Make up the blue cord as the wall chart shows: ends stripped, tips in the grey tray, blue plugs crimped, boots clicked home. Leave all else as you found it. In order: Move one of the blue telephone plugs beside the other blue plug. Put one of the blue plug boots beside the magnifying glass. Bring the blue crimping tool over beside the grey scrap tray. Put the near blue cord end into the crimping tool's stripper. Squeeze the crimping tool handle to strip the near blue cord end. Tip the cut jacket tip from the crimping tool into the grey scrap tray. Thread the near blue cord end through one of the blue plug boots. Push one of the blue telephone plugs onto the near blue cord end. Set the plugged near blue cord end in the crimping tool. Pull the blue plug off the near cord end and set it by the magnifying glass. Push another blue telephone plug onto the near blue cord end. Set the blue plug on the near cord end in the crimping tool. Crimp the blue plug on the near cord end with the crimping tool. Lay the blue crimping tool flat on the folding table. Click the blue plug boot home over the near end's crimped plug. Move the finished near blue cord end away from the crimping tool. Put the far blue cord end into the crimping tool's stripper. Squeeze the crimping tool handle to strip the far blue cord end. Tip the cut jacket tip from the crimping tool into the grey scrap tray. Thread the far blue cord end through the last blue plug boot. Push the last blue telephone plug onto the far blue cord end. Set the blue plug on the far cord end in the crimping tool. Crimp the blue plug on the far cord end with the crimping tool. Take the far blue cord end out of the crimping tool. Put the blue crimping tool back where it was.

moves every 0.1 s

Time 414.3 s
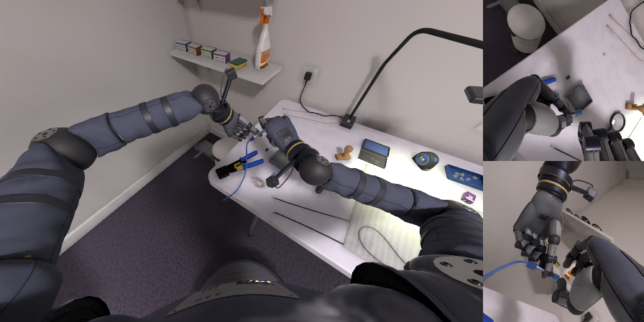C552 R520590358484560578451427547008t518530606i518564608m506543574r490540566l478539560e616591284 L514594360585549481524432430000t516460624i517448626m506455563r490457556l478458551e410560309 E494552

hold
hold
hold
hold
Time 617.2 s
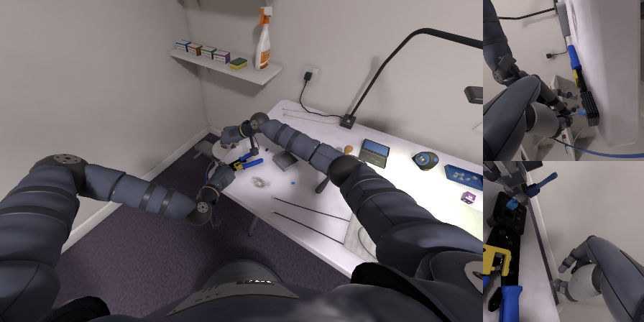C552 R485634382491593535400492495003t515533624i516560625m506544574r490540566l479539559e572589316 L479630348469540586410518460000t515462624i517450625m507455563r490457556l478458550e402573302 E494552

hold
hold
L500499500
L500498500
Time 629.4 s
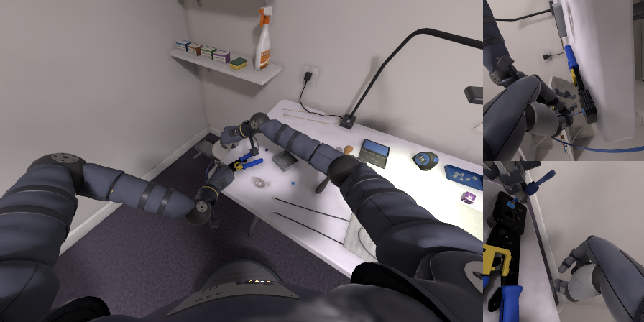C552 R485635382491593535400492495003t515533624i516560625m506544574r490540566l479539559e572590316 L478631348469541586409514460000t515462624i517449625m507455563r490457556l478458550e402572302 E494552

hold
hold
hold
L501500501
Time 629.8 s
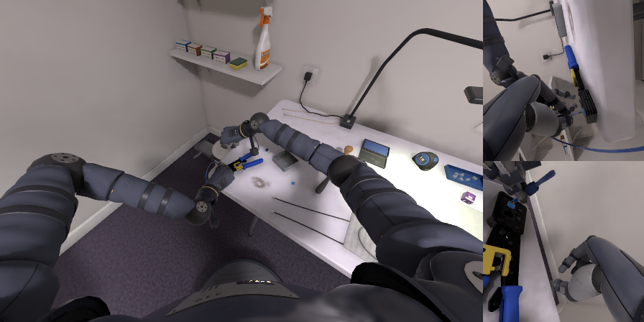C552 R485635382491593535400492495003t515533624i516560625m506544574r490540566l479539559e572589316 L478631348469541586409514460000t515462624i517449625m507455563r490457556l478458550e402572302 E494552

hold
L501500501
hold
L500501500
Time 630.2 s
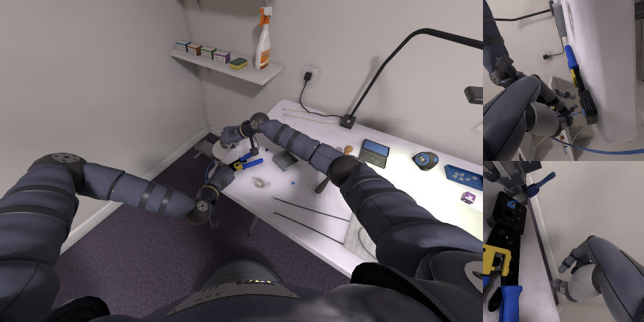C552 R485635382491593535400492495003t515533624i516560625m506544574r490540566l479539559e572589316 L479631348469541586409514460000t515462624i517449625m507455563r490457556l478458550e402572302 E494552

L500502500
hold
hold
hold
L500501499
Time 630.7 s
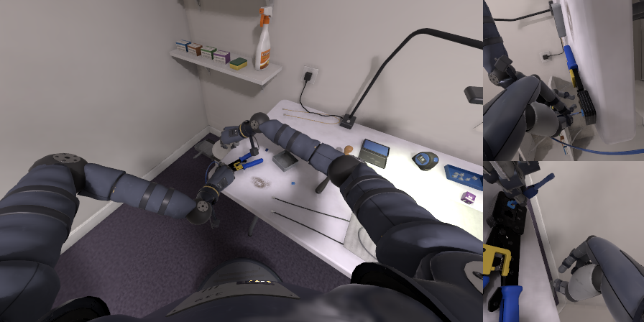C552 R485635382491593535400492495003t515533624i516560625m506544574r490540566l479539559e572589316 L479631348469541586409514460000t515462624i517449625m507455563r490457556l478458550e402572302 E494552

hold
L500502499
L500502499
hold
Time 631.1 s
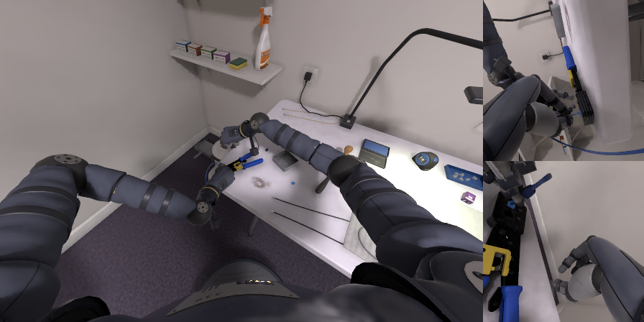C552 R485635382491593535400492495003t515533624i516560625m506544574r490540566l479539559e572589316 L479632348469541586409514460000t515462624i517449625m507455563r490457556l478458550e402573302 E494552

hold
hold
L500500501
hold
L500501500
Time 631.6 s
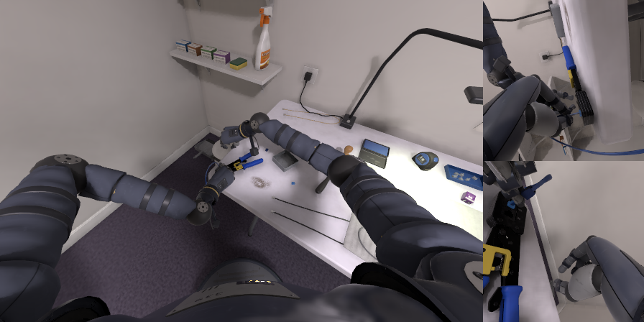C552 R485635382491593535400492495003t515533624i516560625m506544574r490540566l479539559e572589316 L479632348469541586409514460000t515462624i517449625m507455563r490457556l478458550e402573302 E494552

hold
L500502500t501489496
hold
hold
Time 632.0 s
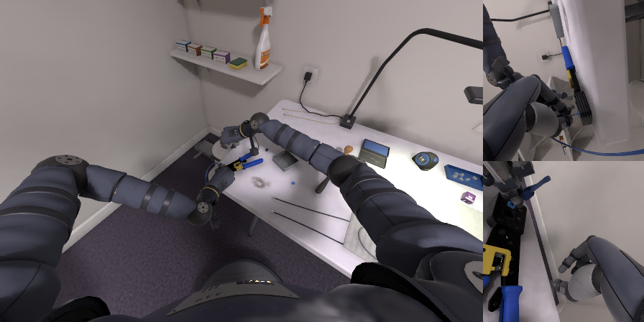C552 R485635382491593535400492495003t515533624i516560625m506544574r490540566l479539559e572589316 L479633348469541586409514460000t515461624i517449625m507455563r490457556l478458550e402574302 E494552

hold
hold
L500500500
L500501500
L500502500
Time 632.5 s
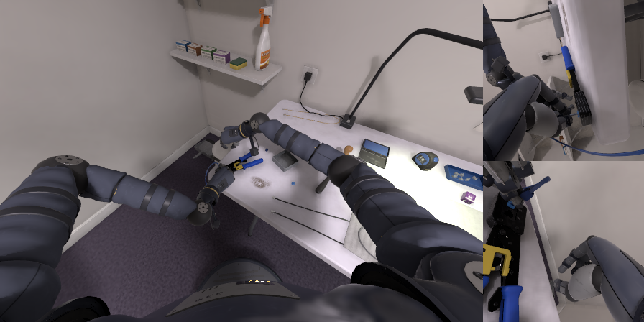C552 R485635382491593535400492495003t515533624i516560625m506544574r490540566l479539559e572589316 L479633348469541586409514460000t515461624i517449625m507455563r490457556l478458550e402574302 E494552

hold
hold
L500501499
hold
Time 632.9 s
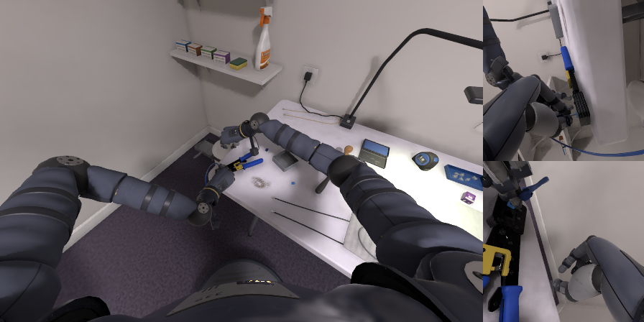C552 R485635382491593535400492495003t515533624i516560625m506544574r490540566l479539559e572589316 L479634348469541586409514460000t514461624i517449625m507455563r490457556l478458550e403574302 E494552

L500500500
Lt503489496
hold
hold
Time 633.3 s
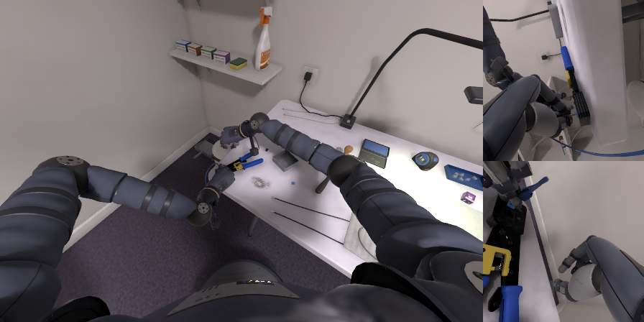C552 R485635382491593535400492495003t515533624i516560625m506544574r490540566l479539559e572589316 L479634348469541586409514460000t515461624i517449625m507455563r490457556l478458550e403574302 E494552

hold
hold
L500501500
hold
hold
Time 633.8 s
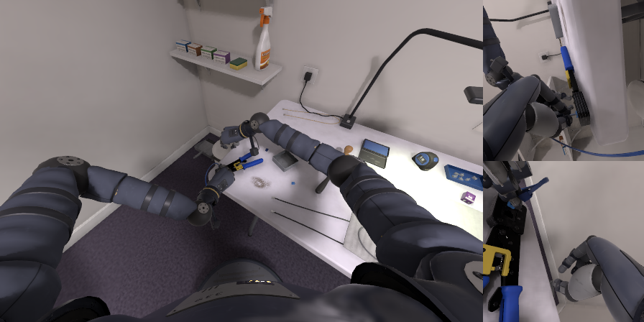C552 R485635382491593535400492495003t515533624i516560625m506544574r490540566l479539559e572589316 L479634348469541586409514460000t515461624i517449625m507455563r490457556l478458550e403574302 E494552

L500501500
hold
hold
R500498500500501500500
